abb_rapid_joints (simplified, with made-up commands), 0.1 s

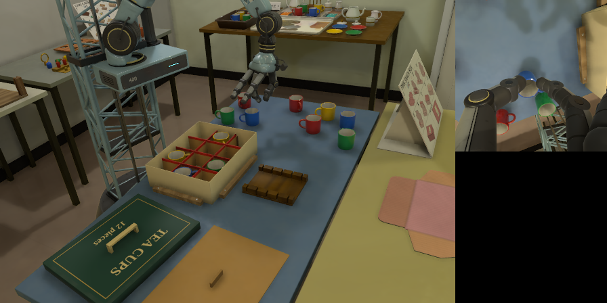R joints -49 35 -21 113 6 40 121, 568 272 137, -1 -17 -99, -9 -98 17, 15, tips 0 -20 176, 30 124 157, 0 18 178, -30 125 157. Torso joints 494. Base. Camera 1525 -778 767, -64 56 -52, 69 72 -8
MoveAbsJ [-48.9,35.0,-21.2,112.8,6.0,40.0,120.7], v10, fine, tool0;
g_MoveTo 15.3;
Set_thumb [0.0,-20.4,175.7];
Set_index [30.3,124.4,157.3];
Set_middle [0.0,18.2,177.8];
Set_ring [-30.3,124.9,156.6];
Set_torso [494.0];
Set_base [0.0,0.0,0.0];

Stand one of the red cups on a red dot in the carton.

MoveAbsJ [-51.2,37.1,-19.4,108.1,6.2,42.6,125.5], v400, fine, tool0;
g_MoveTo 15.8;
Set_thumb [0.0,-19.9,175.9];
Set_index [30.3,124.9,157.1];
Set_middle [0.0,18.1,177.9];
Set_ring [-30.3,125.2,156.4];
